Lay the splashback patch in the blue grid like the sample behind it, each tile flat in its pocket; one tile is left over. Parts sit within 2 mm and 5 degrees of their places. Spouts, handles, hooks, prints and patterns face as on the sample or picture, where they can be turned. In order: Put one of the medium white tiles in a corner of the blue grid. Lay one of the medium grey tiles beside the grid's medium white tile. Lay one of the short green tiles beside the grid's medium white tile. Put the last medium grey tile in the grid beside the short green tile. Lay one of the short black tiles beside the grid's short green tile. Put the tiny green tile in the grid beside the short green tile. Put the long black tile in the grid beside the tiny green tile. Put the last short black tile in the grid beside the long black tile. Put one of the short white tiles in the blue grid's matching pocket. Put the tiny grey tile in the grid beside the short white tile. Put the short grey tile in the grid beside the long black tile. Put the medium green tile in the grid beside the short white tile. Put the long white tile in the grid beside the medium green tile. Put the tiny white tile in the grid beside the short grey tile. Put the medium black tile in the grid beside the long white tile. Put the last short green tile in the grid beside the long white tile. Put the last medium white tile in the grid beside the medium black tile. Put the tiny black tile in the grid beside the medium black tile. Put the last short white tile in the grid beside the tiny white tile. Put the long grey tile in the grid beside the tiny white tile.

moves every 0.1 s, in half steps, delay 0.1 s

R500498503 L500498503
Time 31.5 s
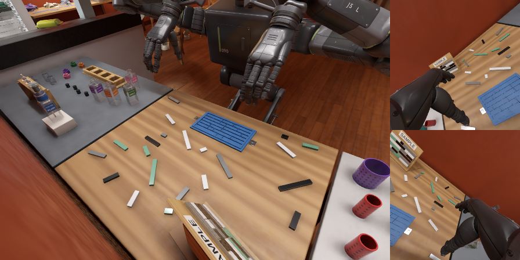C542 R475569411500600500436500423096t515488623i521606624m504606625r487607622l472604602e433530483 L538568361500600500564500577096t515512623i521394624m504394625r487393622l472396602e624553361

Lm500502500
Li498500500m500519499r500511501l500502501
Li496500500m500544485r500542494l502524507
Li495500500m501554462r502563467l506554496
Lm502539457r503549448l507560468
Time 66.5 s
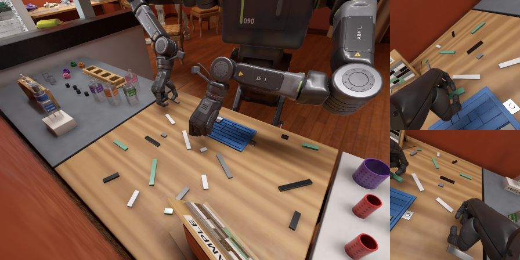C542 R470618427531594488431513429010t517529606i518565608m507543574r490541566l478539559e443525510 L508617377504599515567486573003t518466606i519442608m507455565r490459558l478459552e594569349

R503514560496502496500 L587506564503492494500e531528510
R501514537497502497500 L569512553503494497500e525526512
R502510517 L548514537501496499500e517520512
R501506504 L532514522501496499500
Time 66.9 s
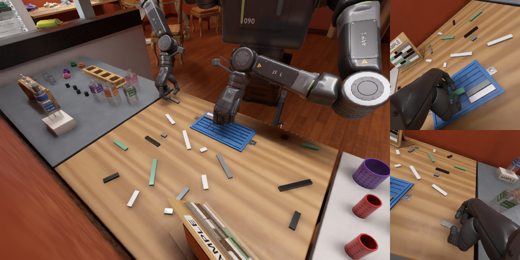C542 R471621438533593484430513430010t517529606i518565608m507543574r490541566l478539559e448522517 L525618390505599516562485577003t518466606i519442608m507455565r490459558l478459552e600574351

L517510512
L507508504
hold
hold
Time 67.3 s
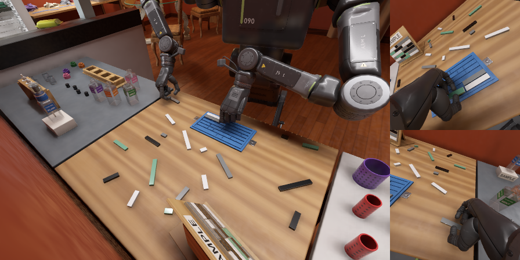C542 R471622439533593484430513430010t517529606i518565608m507543574r490541566l478539559e448522517 L528620392505598517561484578003t518466606i519442608m507455565r490459558l478459552e601576352

hold
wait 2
R500500497 L500500494
hold
hold
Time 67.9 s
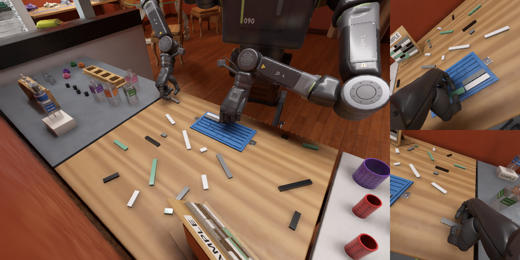C542 R471622438533593484430513430010t517529606i518565608m507543574r490541566l478539559e448522517 L528620392505598517561484578003t518466606i519442608m507455565r490459558l478459552e601576352

R500498497
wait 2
R501506499 L501502499497494500500t500497499i500505497r500499499
R503512500 L501504499494488503500
R500514500e489506483 L500508500
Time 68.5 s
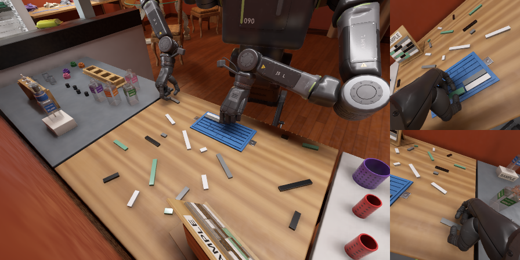C542 R471623438533593484430513430010t517529606i518565608m507543574r490541566l478539559e447523516 L528621392505599515559485579003t518467607i518442608m507455565r490458558l478459552e601577353

R501512499 L501510499499496501500
R501510499 L504510499
R500506497 L504508499
R500502497 L500504500
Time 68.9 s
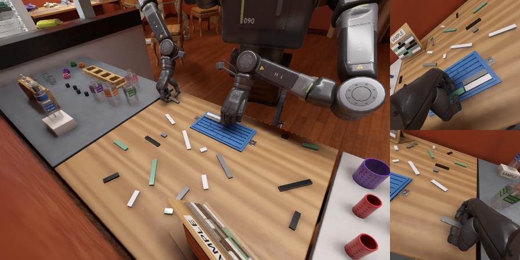C542 R471626439533593484430513430010t517529606i518565608m507543574r490541566l478539559e445524513 L528623392503599514556486581003t518467607i518443608m507455565r490458557l478459552e601578354

R501500499 L497500500
L497500500504500504500
L500500497507500507500
L502500496504500507500
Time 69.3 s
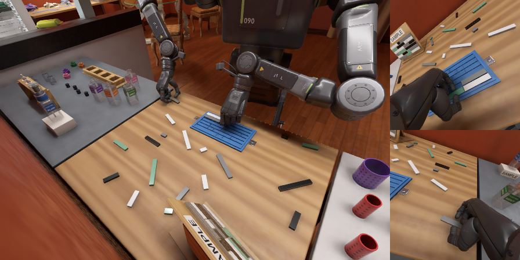C542 R471626439533593484430513430010t517529606i518565608m507543574r490541566l478539559e445524513 L527623392501599516557486581003t517467607i518443608m507455565r490458557l478459552e603578354

L500502494
L500502497501500501500
hold
L501498499
